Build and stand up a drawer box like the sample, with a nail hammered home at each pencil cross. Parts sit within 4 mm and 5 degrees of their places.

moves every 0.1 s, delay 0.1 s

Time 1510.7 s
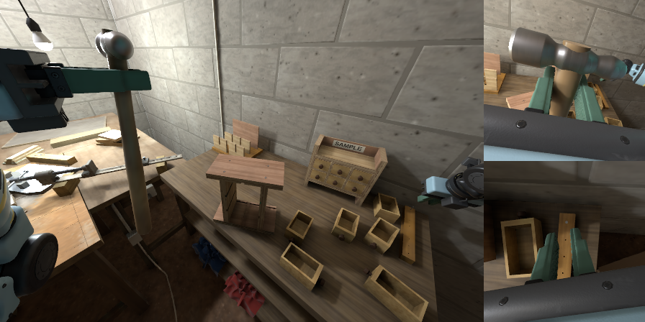C534 R651607348523587545590498457016e640556246 L464508312575509566566500425025e397575283 E496535

R501511502
hold
hold
hold
hold
hold
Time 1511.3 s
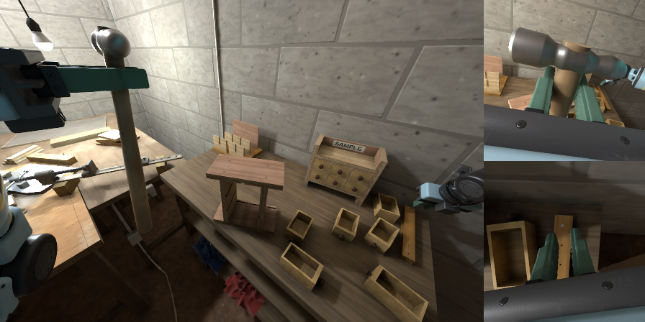C534 R652611349523587544590498457016e640557247 L464508312575508566566500425025e397575283 E496535

L500499498
hold
hold
hold
R502505503501500500500 L500500500500500501510
R503511506502500500500 L500500500500500500504
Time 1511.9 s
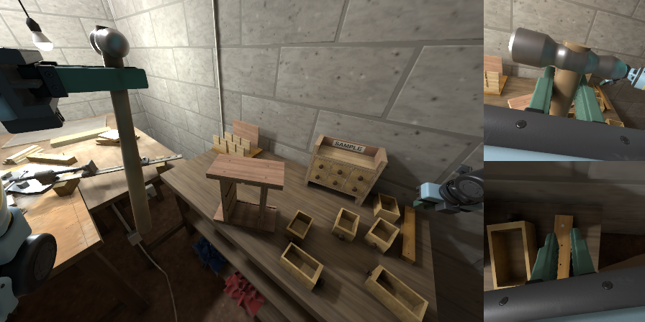C534 R652611349523586545590498457016e640557248 L464508312575508566566500425027e397575283 E496535

R503515508502500500500 L500500500500500500500
R504515508503500500500
R503513507e498503506 L500498500503500497500
R502510505 L500497500506500494500
hold
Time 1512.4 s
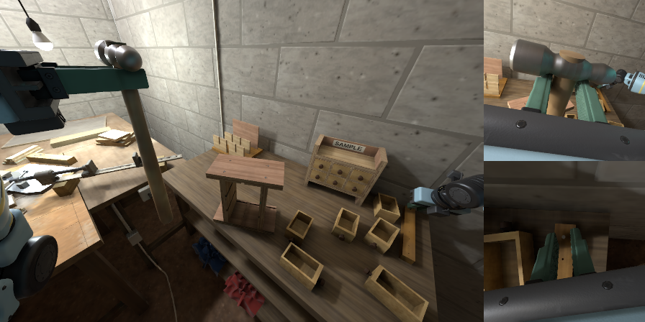C534 R653618353523585548590500457016e639560251 L464507312575503566566500425029e398578282 E496535

R501501500 L499498500502499498500
L500499499
R500500500 L500500499500500500500
hold
hold
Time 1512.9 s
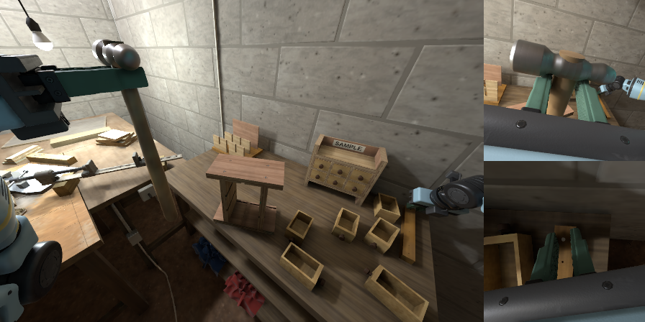C534 R653619353523585548590500457016e639560251 L464507312575501567567500425029e398579282 E496535

L500499500
R500500500500500500484 L500499500500500500471
hold
hold
hold
hold
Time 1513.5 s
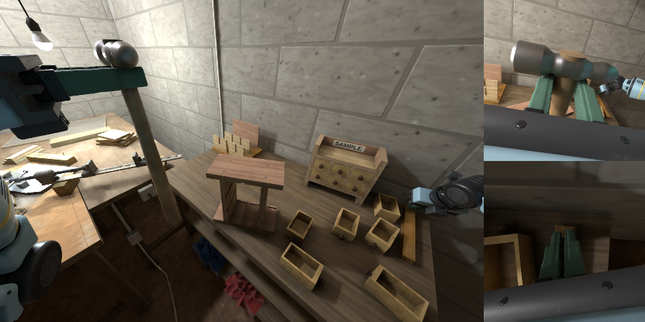C534 R653619353523585548590500457003e639560251 L464507312574501567567500426025e398579282 E496535

hold
R500497500
R500493500
R500489500
R500486499
R499483496499500501500
R496482491497501501500
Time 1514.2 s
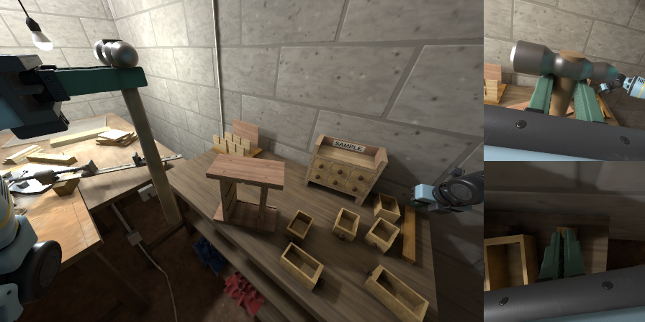C534 R653613353523585548590500457003e639558250 L464507312574501567567500425025e398579282 E496535

R488486478493503501500
R480491464489505501500
R475493455487506502500
R473493452485507503500
R473493451485507503500
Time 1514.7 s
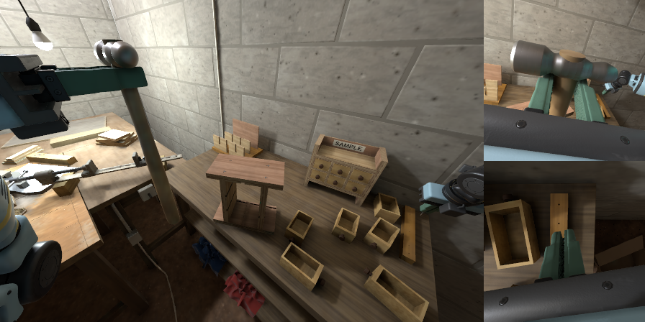C534 R644607337524592531587494451003e642552242 L464507312575501567567500425025e398579282 E496535

R473493451485507502500
R472493451484507502500
R471495452485506503500
R468502456488502506500
R465511461492498509500
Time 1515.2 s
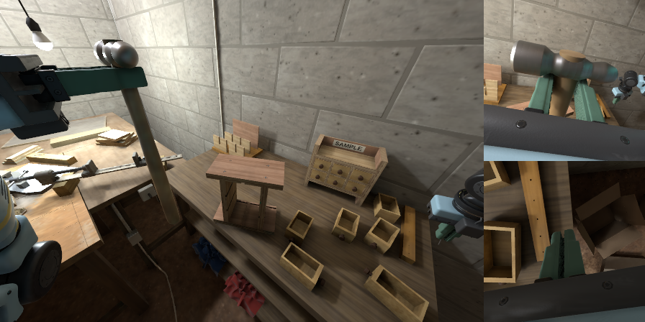C534 R629604311522597504581484444003e643546235 L464507312575501567567500425025e398579282 E496535

R463519467496494512500
R464523472499492513500
R469524478500492511500
R475522484500494509500
R486520491500496506500
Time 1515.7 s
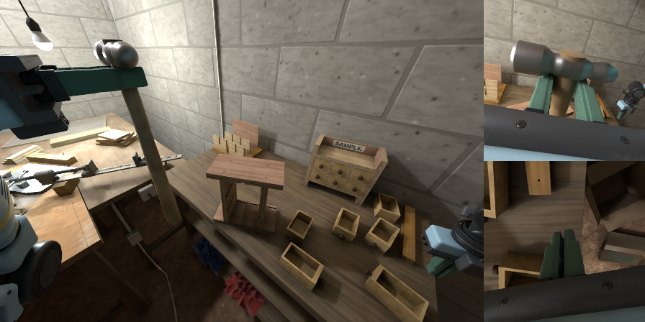C534 R612614296503600500589497455003e644540229 L464507312575501567567500425025e398579282 E496535

R494518496
R500514501
R503510505
R503508506
R502507505
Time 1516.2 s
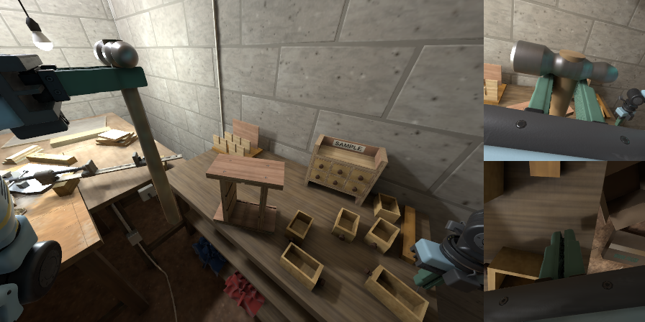C534 R610622296499600500590501457003e644542231 L464507312574501567567500426025e398579282 E496535

R502508504
R502508502
R501505501
hold
R500500500
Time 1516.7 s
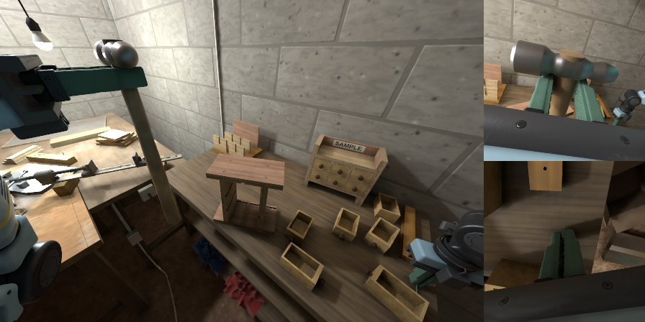C534 R611625297499600500590501457003e644544232 L464507312574501567567500426025e398579282 E496535

hold
R500500500500500500510
hold
hold
hold
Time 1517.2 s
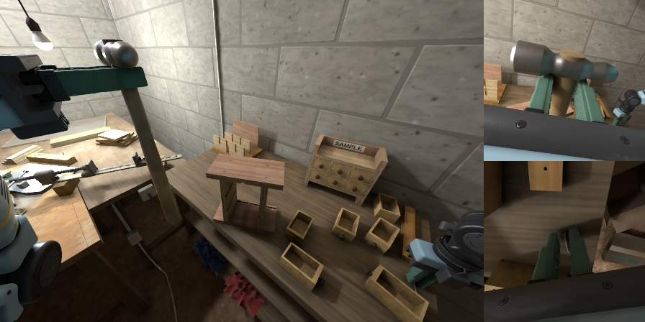C534 R610625297499600500590501457013e644544232 L464507312575501567567500425025e398579282 E496535

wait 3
R499500497
R497500494
R496500492
R497500492
R498500495
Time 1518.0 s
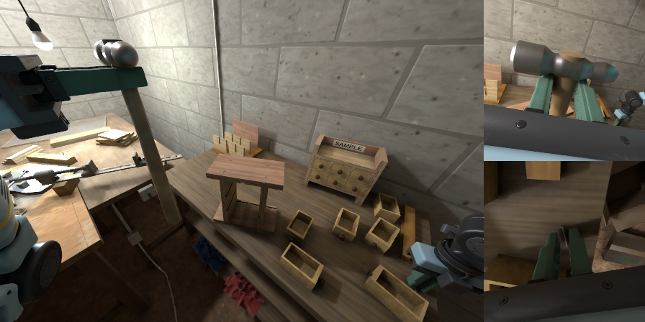C534 R609625294499600500590501457013e644542231 L464507312575501567567500425025e398579282 E496535

hold
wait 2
R500501499
hold
R500501500
R500502500
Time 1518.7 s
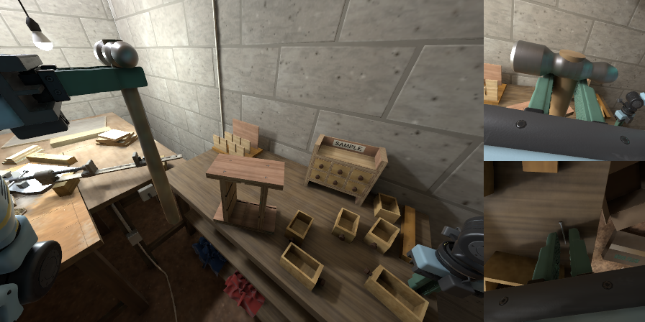C534 R609626294499600500590501457013e644542231 L464507312575501567567500425025e398579282 E496535

hold
R500502500
R500502500
R501503500
R501503500
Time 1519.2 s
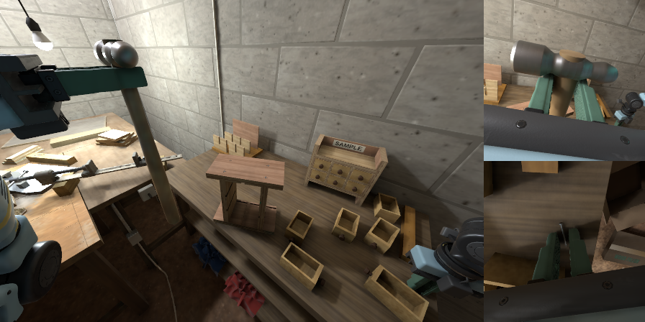C534 R609627294499600500590501457013e644543231 L464507312575501567567500425025e398579282 E496535

R500502500
R500500500 L500500500
hold
hold
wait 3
R500500500500500500487
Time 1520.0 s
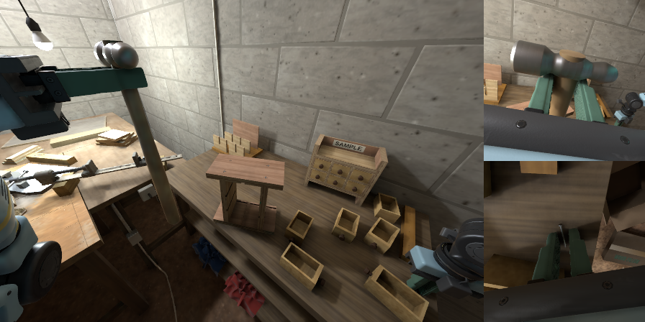C534 R609627294499600500590501457013e644543231 L464508312575501567567500425025e398579282 E496535

hold
hold
hold
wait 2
R500489499
R498477500
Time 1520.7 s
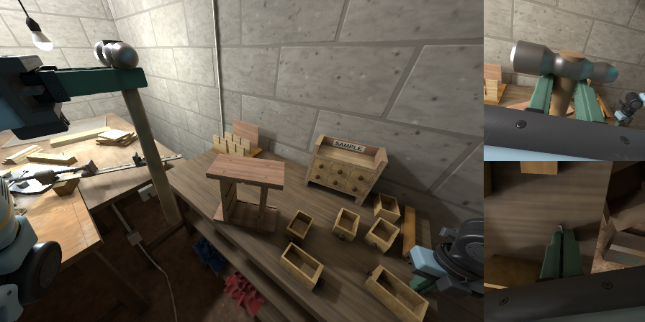C534 R609627294499600500590500457001e644542231 L464508312575501567567500425025e398579282 E496535

R491467504503499500500
R482463509506497500500
R472463513510496500500
R464465516512495501500
R461465517513494501500
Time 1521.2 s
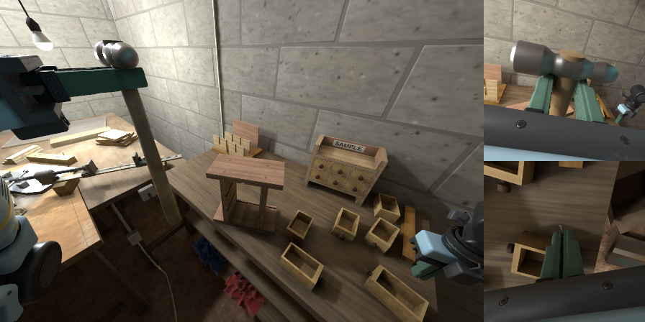C534 R600608298499599511592505462001e644541230 L464508312575501567567500425025e398579282 E496535

R461465517513494501500
R461465517513494501500
R461465517513494501500
R461464518513494501500
R461464517513494501500
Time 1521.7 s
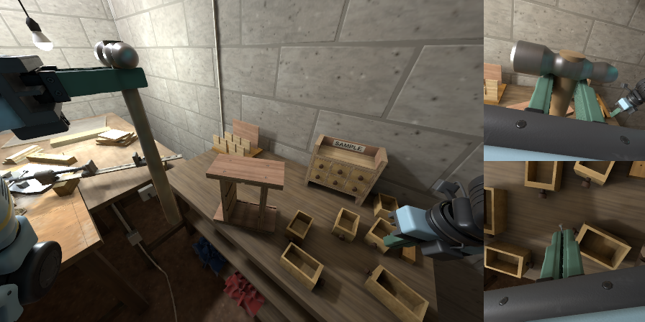C534 R579589307495594535596514475001e642551244 L464508312574501567567500426025e398579282 E496535

R460464517513494500500e484517548
R460464517513494500500e480512550
R461464517513494501500e474511550
R461465516513493501500e471507548
R461465516513494501500e469499545
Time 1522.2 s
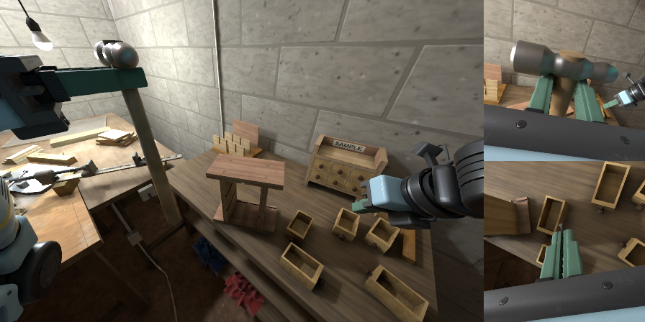C534 R557569316489583555598520490001e629558270 L464508312574501567567500426025e398579282 E496535

R460464516513494501500e470488540
R458467517514494501500e472482534
R456473517515493500500
R453481518516492500500
R451489520517492501500
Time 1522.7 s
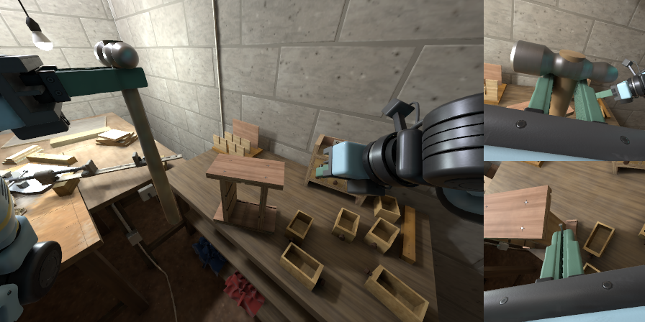C534 R534552325481565573598521507001e612552290 L464508312574501567567500426025e398579282 E496535

R449494520517492501500
R449496519517492501500
R449496518517492501500
R449497518517492501500
R449497518518492501500e468517512
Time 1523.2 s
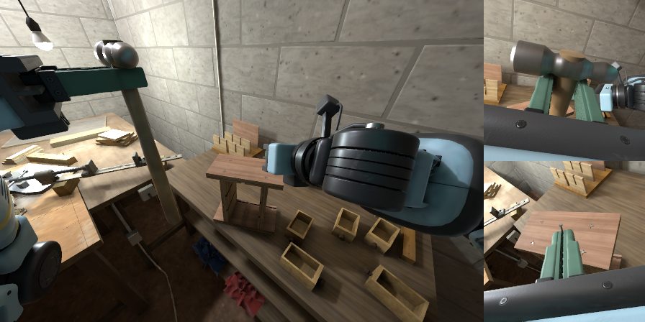C534 R507549335468540586595517527001e593556300 L464507312574501567567500426025e398579282 E496535

R449497518518492501500e469518510
R449497517517491501500
R450497517517491501500
R455497515516493501500
R460499513514494501500
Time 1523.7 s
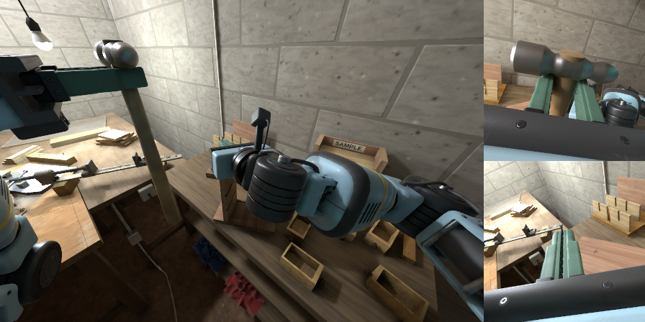C534 R479547344455511588589506545001e576562305 L464507312574501567567500426025e398579282 E496535

R467499511511494501500
R475500509509495501500
R487500505
R496500502
hold
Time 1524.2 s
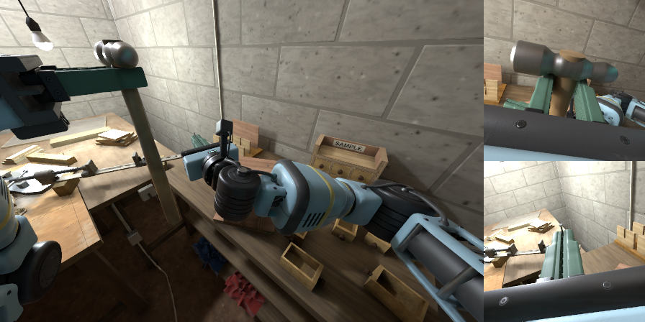C534 R465546349448497586586500552001e569565305 L464507312574501567567500426025e398579282 E496535

hold
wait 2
B500501499
B500503497
B500506493
B500510489
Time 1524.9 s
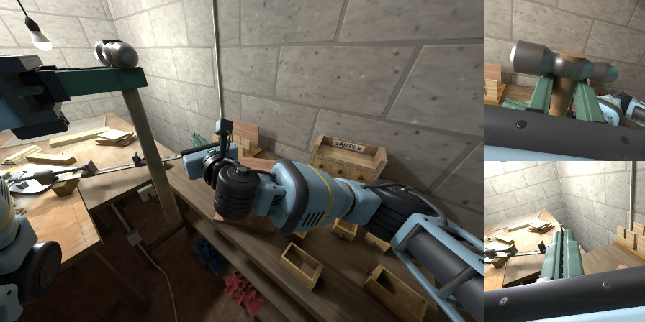C534 R466546349448497586586500552001e569565305 L464507312574501567567500426025e398579282 E496535

B500513484
B500517481
B500520478
B500522474
B500525471
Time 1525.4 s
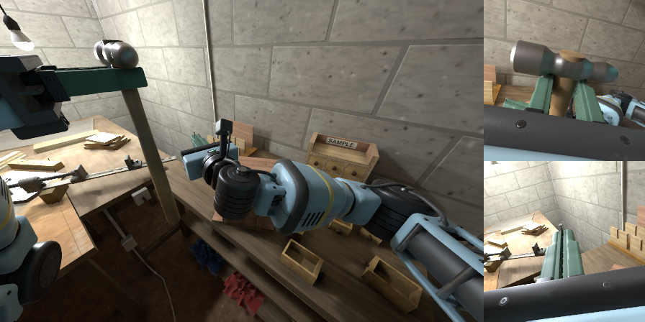C534 R466546349448497586586500552001e569565304 L464507312574501567567500426025e398579283 E496535

B501528468
B501530466
B501532463
B501534461
B501535459
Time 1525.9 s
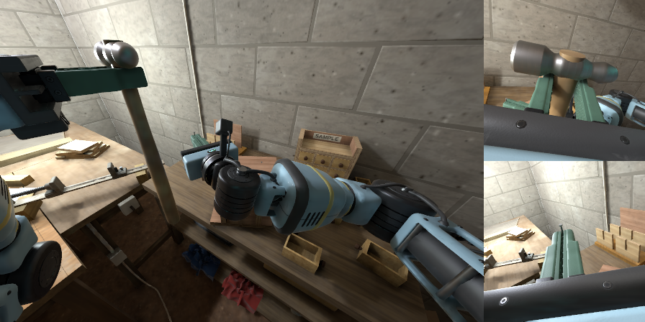C534 R466546349448497586586500552001e569565304 L464507312574501567567500426025e397579283 E496535

B501536458
B501538457
B501539456
B501539454
B501539455
